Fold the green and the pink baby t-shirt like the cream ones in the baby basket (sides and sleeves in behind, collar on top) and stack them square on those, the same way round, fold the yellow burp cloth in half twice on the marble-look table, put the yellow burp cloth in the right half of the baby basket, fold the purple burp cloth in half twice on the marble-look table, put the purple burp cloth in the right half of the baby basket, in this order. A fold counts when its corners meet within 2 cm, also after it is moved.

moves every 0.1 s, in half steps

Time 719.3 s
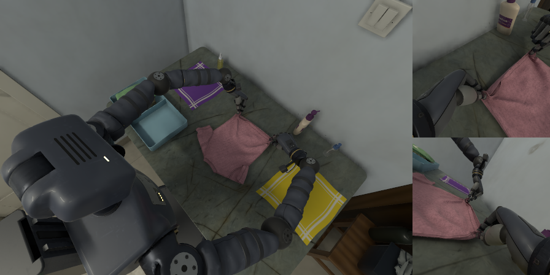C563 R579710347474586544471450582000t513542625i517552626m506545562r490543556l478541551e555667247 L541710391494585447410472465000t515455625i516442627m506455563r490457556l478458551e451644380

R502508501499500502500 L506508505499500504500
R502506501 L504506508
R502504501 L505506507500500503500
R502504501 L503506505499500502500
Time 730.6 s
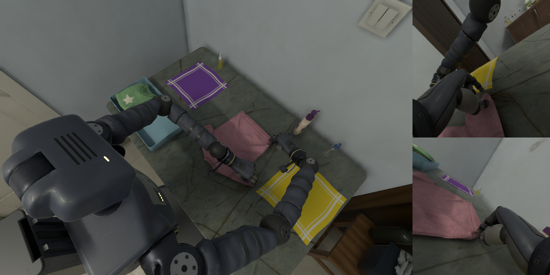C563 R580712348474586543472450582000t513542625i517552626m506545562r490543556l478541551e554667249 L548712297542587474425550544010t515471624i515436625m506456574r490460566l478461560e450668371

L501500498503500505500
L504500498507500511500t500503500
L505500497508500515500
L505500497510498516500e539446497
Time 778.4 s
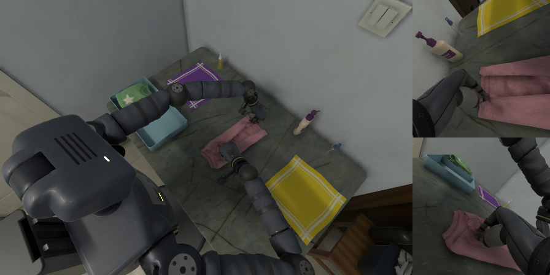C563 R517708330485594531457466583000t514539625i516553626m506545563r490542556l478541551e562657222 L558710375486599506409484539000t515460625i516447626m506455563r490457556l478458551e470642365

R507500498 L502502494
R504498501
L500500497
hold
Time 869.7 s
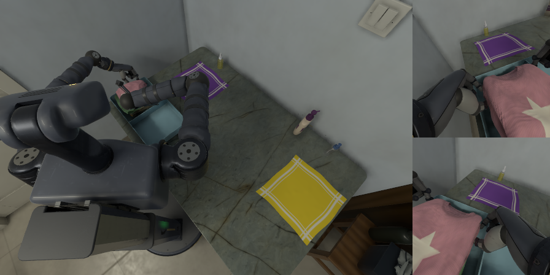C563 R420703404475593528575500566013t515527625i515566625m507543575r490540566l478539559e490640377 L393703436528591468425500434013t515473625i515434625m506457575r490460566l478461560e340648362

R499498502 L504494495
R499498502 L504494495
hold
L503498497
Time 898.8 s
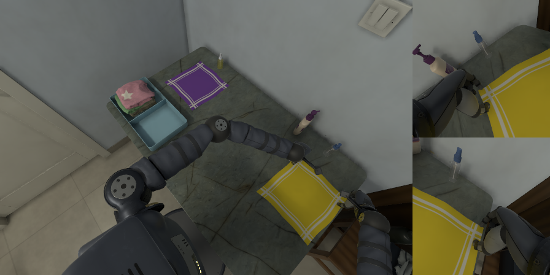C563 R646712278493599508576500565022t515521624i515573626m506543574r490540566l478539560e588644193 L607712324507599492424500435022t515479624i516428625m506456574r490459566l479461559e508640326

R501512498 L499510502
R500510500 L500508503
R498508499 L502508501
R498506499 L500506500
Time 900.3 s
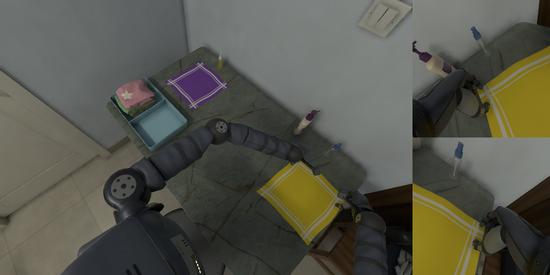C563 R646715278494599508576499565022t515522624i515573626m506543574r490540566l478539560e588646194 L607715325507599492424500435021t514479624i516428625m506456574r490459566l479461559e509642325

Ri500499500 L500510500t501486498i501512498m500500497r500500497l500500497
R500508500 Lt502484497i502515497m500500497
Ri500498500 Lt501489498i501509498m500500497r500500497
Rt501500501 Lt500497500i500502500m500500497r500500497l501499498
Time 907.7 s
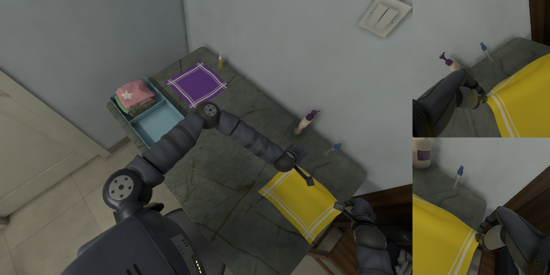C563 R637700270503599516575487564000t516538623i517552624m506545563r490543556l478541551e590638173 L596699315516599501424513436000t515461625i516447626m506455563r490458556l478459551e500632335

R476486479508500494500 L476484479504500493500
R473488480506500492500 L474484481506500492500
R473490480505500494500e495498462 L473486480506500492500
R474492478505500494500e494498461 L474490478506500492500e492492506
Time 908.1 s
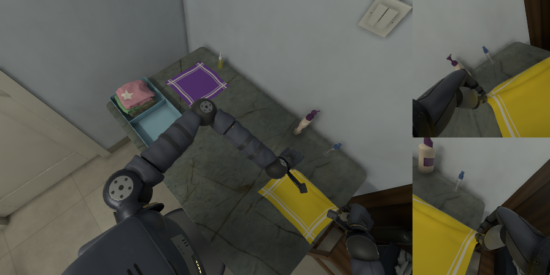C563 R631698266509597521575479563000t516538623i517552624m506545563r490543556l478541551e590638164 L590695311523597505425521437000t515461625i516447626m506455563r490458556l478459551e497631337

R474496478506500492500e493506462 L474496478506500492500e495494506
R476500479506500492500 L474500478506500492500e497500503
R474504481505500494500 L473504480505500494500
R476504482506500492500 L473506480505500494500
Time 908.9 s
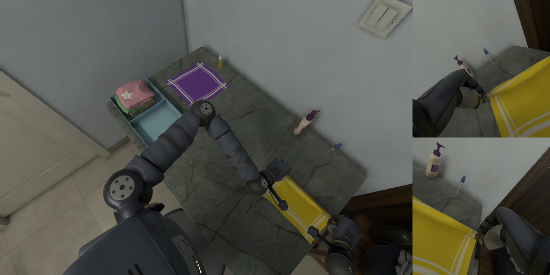C563 R621700257520593531571464560000t516538623i517552624m506545563r490543556l478541551e585644150 L579698302534593515428536440000t515461625i516447626m506455563r490458556l478459551e496634338

R477512483505500494500 L477514481505500494500e508510494
R480514483505500494500 L477518481505500494500
R481516482505500494500e488510480 L479518482505500494500
R482516485505500494500e489508483 L480520483504500495500
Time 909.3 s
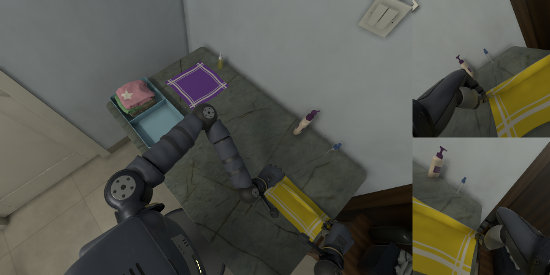C563 R617702254525590535569458559000t516538623i517552624m506545563r490543556l478541551e582648145 L574701298538590519430542441000t515461625i516447626m506455563r490458556l478459551e497637337

R482516487504500495500 L482520487504500495500
R485518490503500497500 L483520489504500495500
R491512492503500497500 L488514490503500497500
R492508494503500497500 L491510492501500498500
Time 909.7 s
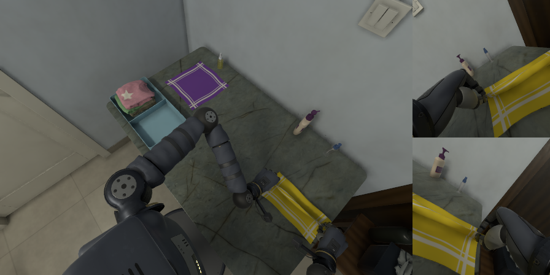C563 R614706252527589537568455558000t516538623i517552624m506545563r490543556l478541551e580651142 L571705296541589521432545442000t515461625i516447626m506455563r490458556l478459551e498641336

L497506497501500498500
R498502499
L500500500
hold
hold
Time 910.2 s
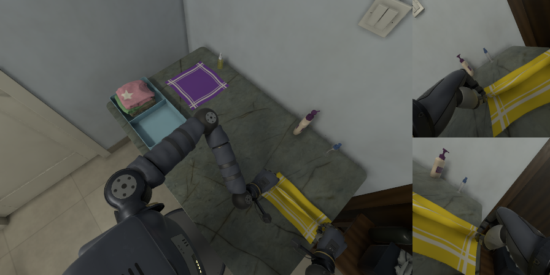C563 R614706251528589537568455558000t516538623i517552624m506545563r490543556l478541551e580651142 L571706295541589521432545443000t515461625i516447626m506455563r490458556l478459551e498642335

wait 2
L498500499
R498502499 L497502497
R497504497500498500500 L495504496
R497504495 L494506495
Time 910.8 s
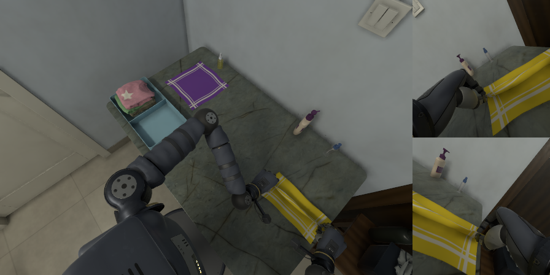C563 R614707251527589537568455558000t516538623i517552624m506545563r490543556l478541551e580652141 L571706295541589521432545443000t515461625i516447626m506455563r490458556l478459551e498642335

R497506495 L494506492500498500500
R495506496 L492508491
R495506496 L492508491
R495508493500498500500 L494508492
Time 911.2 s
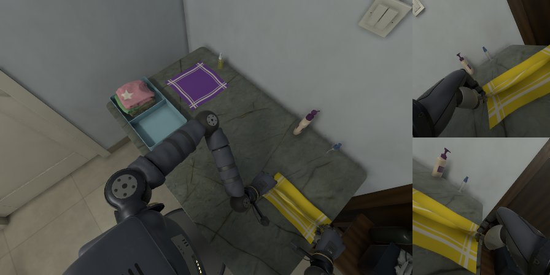C563 R613708250527589537567455558000t516538623i517552624m506545563r490543556l478541551e579652141 L569708293541589522432545442000t515461625i516447626m506455563r490458556l478459551e499644334

R495510493 L494508492500498500500
R495508496 L494510492
R495508496500498500500 L492510494500498500500
R495510496 L494510495
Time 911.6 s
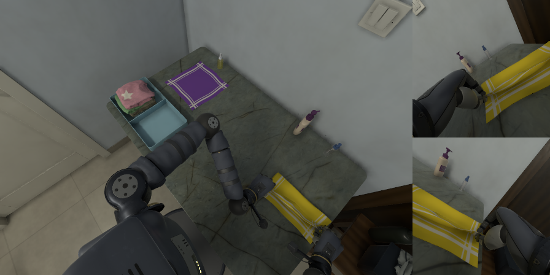C563 R612710249527589538567455559000t516538623i517552624m506545563r490543556l478541551e578653139 L568710291541589522433545441000t515461625i516447626m506455563r490458556l478459551e500647333

R497510495500498500500 L495508493e506504492
R498508496 L495508493500498500500e508500494
R498506496 L495506496e504504495
R498504499
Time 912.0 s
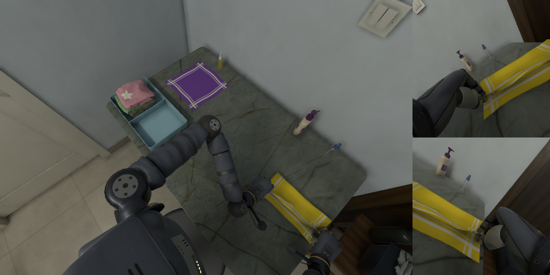C563 R611712248527589538566455560000t516538623i517552624m506545563r490543556l478541551e578653139 L567712290540589522434545440000t515461625i516447626m506455563r490458556l478459551e501648332

L499502502
hold
hold
hold
Rt501509497i502491497m500500501l500500501 Lt502482493i503518493m500500501
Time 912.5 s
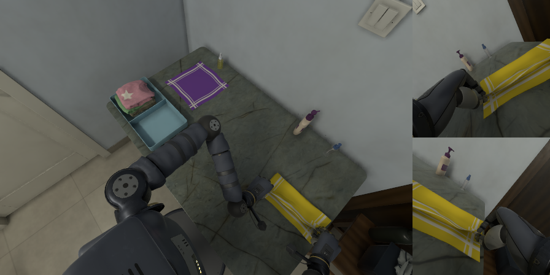C563 R611712248527589538566455560000t516538623i517552624m506545563r490543556l478541551e578654139 L566712290540589523434545440000t515461625i516447626m506455563r490458556l478459551e501648332

Rt500498500i500504500m500500502r500498504l501499503 L498498499t501497497i501502498m500501505r500502502l500501501
R500498500t499485502i498518502m500499508r500496505l501498507 Lt500514499i498484499m500501509r500502507l501502506
R500496500t499481502i498523502m500499506r500498505l500499505 L500496500t498520499i495477499m500499508r500501506l500502505
R500496500l500499503 Lt499521500i496478499m500500506r500500504
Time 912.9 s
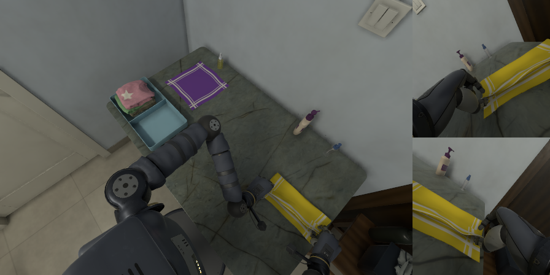C563 R611712248527589538566455560014t515526624i516567626m506544569r490540561l478540556e578653139 L566712290540589523434545440011t515471624i516435625m506456571r490460562l479461556e501648332

R498496499t500492500m500500502r500500502l500500502 L500496500t500511500i499489500m500500502r500500502l500500502
R498494499m500500505r500500502 L500494500t500503500i499498500m500501501r500500502
R500494500m500500504r500500502l501500502 L500494500m500501501r500500502l501500502
R500494500r500500502 L500496500i500501500r500500502
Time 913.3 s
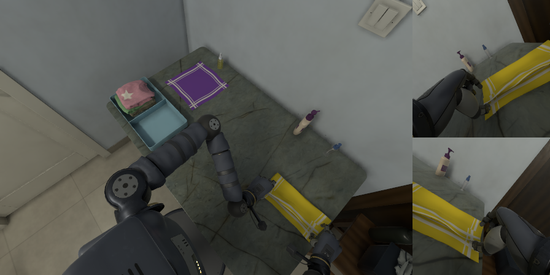C563 R611711248527589538566455560026t515519624i515575626m506543574r490540564l478539559e578653138 L566710290540589523434545440026t515482624i515425625m506456573r490459564l478461558e501647332

R500496500r500500502 L500496500m500500501r500500502l500500502
Rr500500502
Ll500500501
hold
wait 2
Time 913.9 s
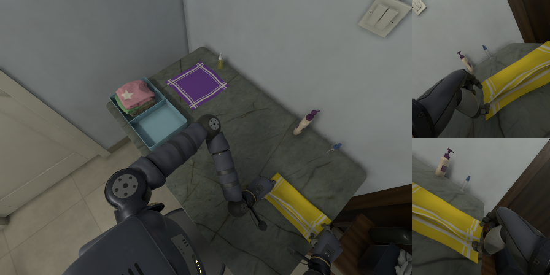C563 R611710248527589538566455560026t515518624i515575626m506543574r490540566l479539559e578653138 L566710290540589523434545440026t515482624i515425625m506457574r490459566l478461560e501647332

R499496502497498503500 L501498498499500502500
R497494503495498506500 L501496498496500505500
R497494503494500508500 L503494500492500506500
R499494504491500511500 L504492498489500509500
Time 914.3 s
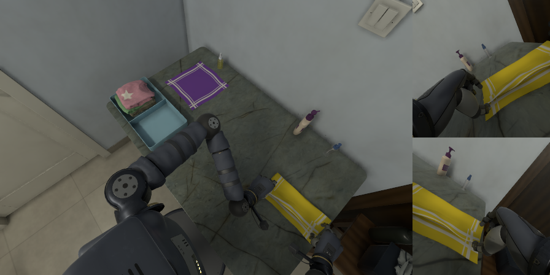C563 R611709248523591535567459562026t515518624i515575626m506543574r490540566l479539559e579651139 L567709290538591520432541439026t515482624i515425625m506457574r490459566l478461560e500646333

R499492504488500514500 L505490497488500514500
R498490506487500515500 L505490497487500515500
R498492506487500515500 L505492497486500514500e496480507
R498494506486500514500 L505496497486500514500
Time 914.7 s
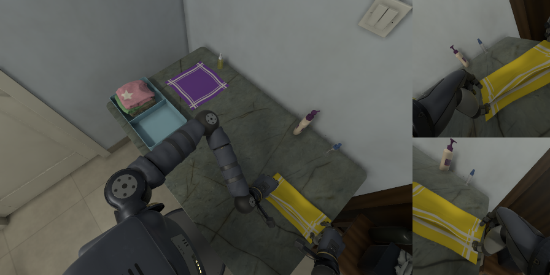C563 R610708249513596527571473565026t515518624i515575626m506543574r490540566l479539559e582646142 L568708289528596510429528436026t515482624i515425625m506457574r490459566l478461560e499643334

R498496506486500514500 L507496498487500515500
R498498506486500517500 L506498500487500515500
R499498507486500517500e515474529 L506500500487500515500
R500500506486500514500 L506500500486500514500
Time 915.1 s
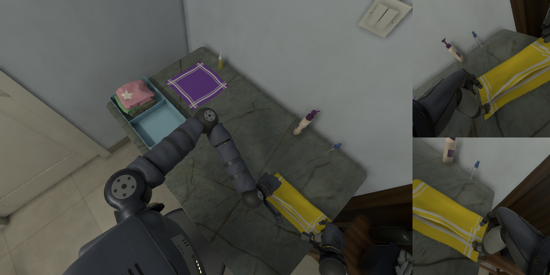C563 R609708250501599516573488567026t515518624i515575626m506543574r490540566l479539559e585641148 L569708288516599501426513433026t515482624i515425625m506457574r490459566l478461560e498641335

R500502506486500514500 L504502498484500516500
R500502506487500515500 L504502498486500517500
R499502507487500515500 L507504498487500515500
R500504506486500514500 L506504500486500514500
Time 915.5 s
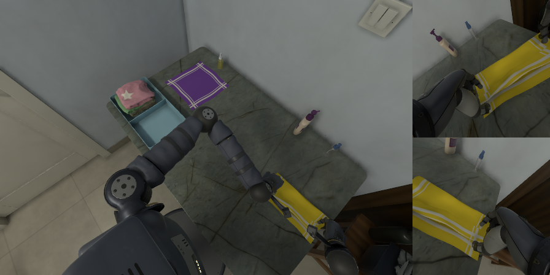C563 R609708251490599506574504567026t515518624i515575626m506543574r490540566l479539559e587638154 L569708287504599490426496433026t515482624i515425625m506457574r490459566l478461560e498640336

R499506504486500514500 L504506498486500514500
R499508504487500515500 L503508500488500514500
R497512503488500514500 L501512498490500512500e507496495
R497514500491500511500 L501514496491500511500e501502498
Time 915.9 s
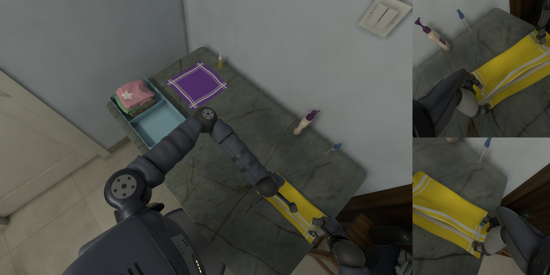C563 R608710251479598496572519566026t515518624i515575626m506543574r490540566l479539559e589637160 L570710286494598480427482434026t515482624i515425625m506457574r490459566l478461560e498640336

R498512499494500508500 L498512496494500508500e503506497
R497508500496500505500 L497510497495500506500
R497504500
R500500500497500500500
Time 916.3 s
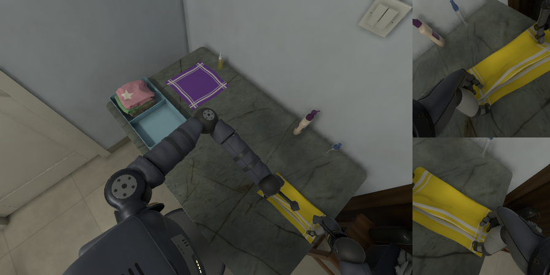C563 R607712251475596492572524565026t515518624i515575626m506543574r490540566l479539559e589638162 L569712286489597476428476435026t515482624i515425625m506457574r490459566l478461560e498641335

R500500500
R500500500500500500500
hold
R498500499
R497500497 L498500499
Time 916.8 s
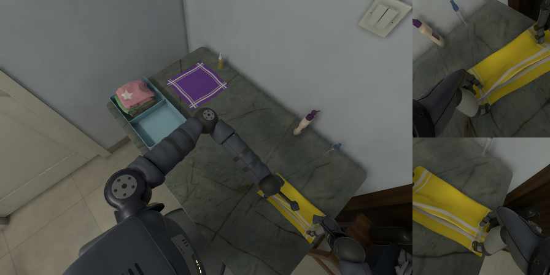C563 R607712251475596492572525565026t515518624i515575626m506543574r490540566l479539559e589638162 L569712286489597476428476435026t515482624i515425625m506457574r490459566l478461560e498641335

R495500496 L497500497
R494500495 L495500496
R491500492 L494500495
R491500492 L492500494
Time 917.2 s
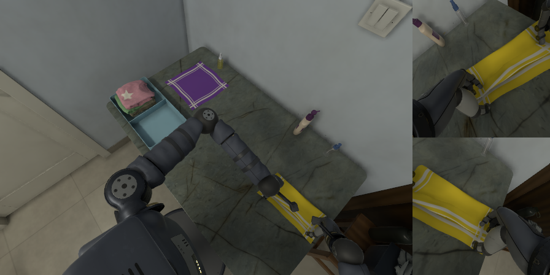C563 R606712250475596492572524565026t515518624i515575626m506543574r490540566l479539559e589638161 L568712285489597476428476435026t515482624i515425625m506457574r490459566l478461560e498642335

R491500492 L492500494
R491500492 L494500495
R491500492 L494500495
R491500492e500490494 L494498495
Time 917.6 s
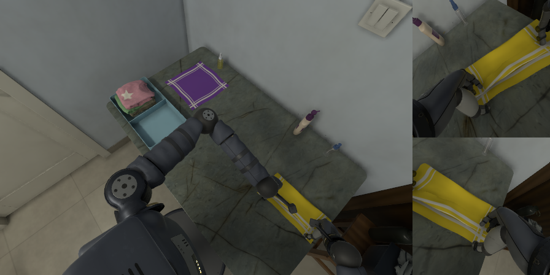C563 R604712248475596492572524565026t515518624i515575626m506543574r490540566l479539559e588638159 L567712284489597476428476435026t515482624i515425625m506457574r490459566l478461560e498642335

R491500492e500490494 L493498496
R491500492e498498490 L491500495
R491500492 L492500494
R491500492 L495500493
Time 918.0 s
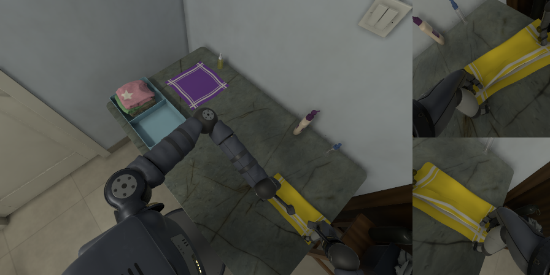C563 R602712246475596492572524565026t515518624i515575626m506543574r490540566l479539559e588636157 L565712283489597476428476435026t515482624i515425625m506457574r490459566l478461560e498642336

R492500494 L494500495
R492500494501500498500 L495500496
R494500495 L497500497
L497500497499500502500
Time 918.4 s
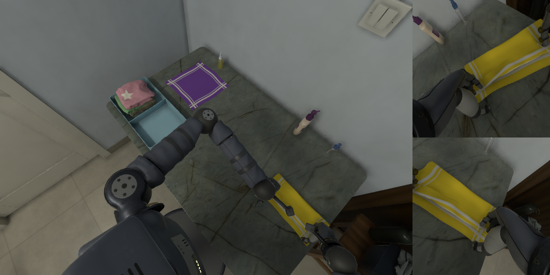C563 R601712245475597492572524565026t515518624i515575626m506543574r490540566l479539559e588637155 L564712282489597476428476435026t515482624i515425625m506457574r490459566l478461560e498642335

R498500499
hold
hold
R500494500t500504500i500494500 L500494500t500496500i500504500
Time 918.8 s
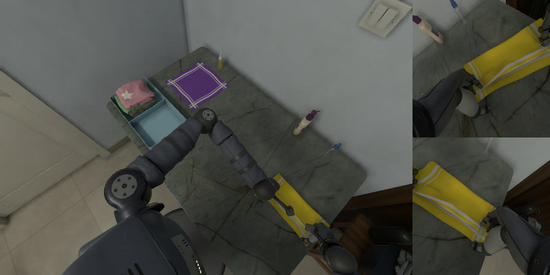C563 R600712245475597492572524565026t515518624i515575626m506543574r490540566l479539559e588637155 L564712281489596476428475435026t515481624i515425625m506457574r490459566l478461560e498642336

R502488501t500512500i500487500 L500488500t500488500i500512500
R503484503t500509500i500490500 L502482501
R502484504t500506499i500494498r500500499 L503482503500500497500t500498500i500503500
R505488507505504497500t500501500i500497500r500501500 L509490505501500493500t501493498i501508498m500500498r500500498l501500498
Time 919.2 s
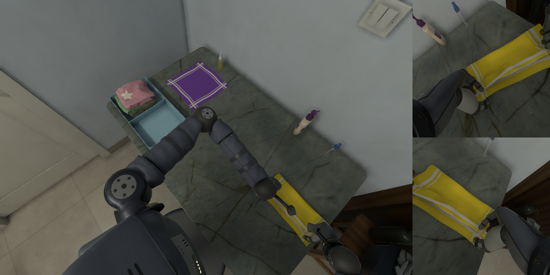C563 R601709246476597493572523565011t515528624i515564625m506543574r490540566l479539559e588636155 L565709282491597476428477435012t515472624i515434625m506457574r490459566l478461560e498640336

R507496511511506496500t500502499i500495499r500501500 L512498507503500487500t500501500i500501500m500499500r500501500l501500500
R507500516514504496500t500508498i501490498m500500498r500500498l500500498 L518500510504502485500t501494499i501507499m500500499r500500499l500500499
R509500521515504494500t500502500i499500500m500500501r500499500l500500501 L525500511503502484500t501490498i502510497m500500497r500500497l500500498
R508500522515506494500t500502500i500499500m499500500l500500501 L529500512503502484500t500501500i499500500m500500501r500500501l500500501
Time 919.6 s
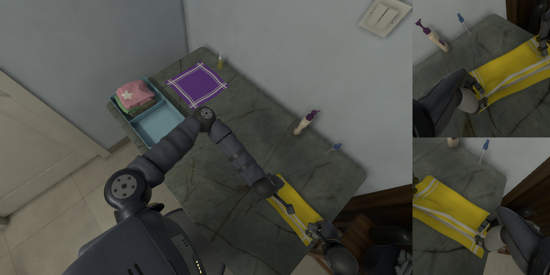C563 R603709250479598504575513564004t515532623i516559625m506543574r490540565l479539559e587637154 L570709284501598478425487435000t516464622i517444623m506456572r490460564l479461558e497641337

R508500525515506494500t501506499i501494498m500500498r500500498l500500499 L528502513504502483500t500497499i500503499m500500501r499500500l501500500e500500500
R509502523515504494500t500499501i500503501m500500501r500500501l501500500 L527502512504500485500t499506502i498493502m500500503r500500502l500500502
R509504521512504495500m500500501l500500501 L524502509503500487500t500498500i500501500m499500500l500499500
R507508519511502496500i499507502r500500502l500500501 L518508507502500488500t500492498i501506498m500500497r500499498l500500498
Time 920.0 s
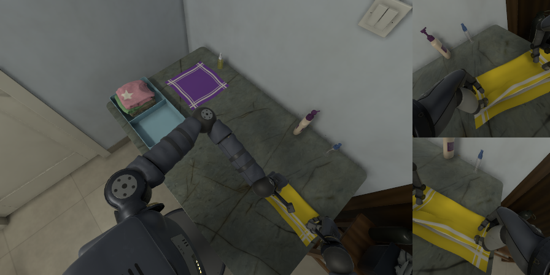C563 R605710255483597515578504563006t515532624i516561626m506544574r490540566l479539560e587640155 L576709286512598481424496436003t515467623i516441624m506456574r490460565l479460559e497642337

R506512515508500496500 L514512509501500490500t500501501i500497501m500500501r500500501l500500501
R504510511 L510512506501500493500m500500501
R504508508503500500500 L507508504i499493502
R502504504503500500500 L504504501500500497500
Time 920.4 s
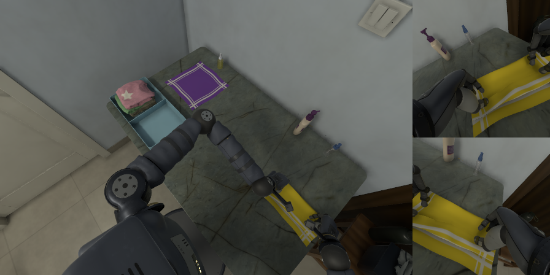C563 R606712258484597518578501563007t515531625i516562626m506544574r490540566l479539560e587642156 L578712288516597482424500436006t515468624i516438625m506456574r490460566l479461560e496645336

hold
Lt500501500
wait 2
R500502500 L500502500
R500504500
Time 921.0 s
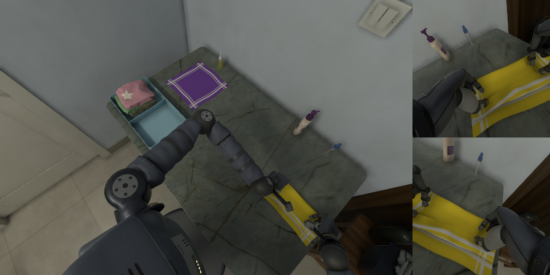C563 R606712258484597518578501563007t515531625i516562626m506544574r490540566l479539560e587643156 L578712288516597481424500436007t515469624i516438625m506456574r490460566l479461560e496645336

R500506500 L500506500
R500506500501500498500 L500508500
R500508500 L502508501
R500508500 L502508501500500503500
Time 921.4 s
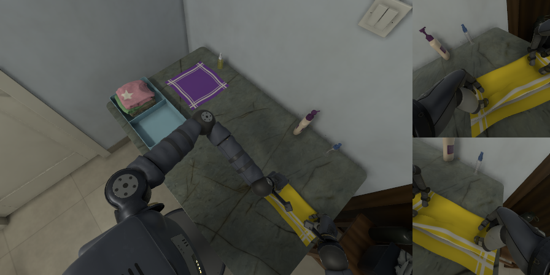C563 R606713258485597519578500563007t515531625i516562626m506544574r490540566l479539560e587644156 L579713288516597481424500435007t515469624i516438625m506456574r490460566l479461560e496646336

R500506500 L500506500
R500504500 L500504500
hold
hold
hold
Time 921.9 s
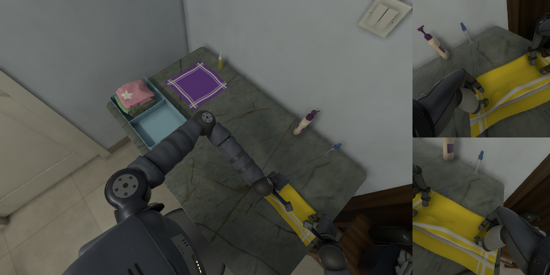C563 R606714258485597519578500563007t515531625i516562626m506544574r490540566l479539560e587644156 L579714288515597481424499436007t515469624i516438625m506456574r490460566l479461560e496646336

L500502500
R500502500
L500504497
L501506498t499500500
hold
R500502503 L500506500
Lt500501500
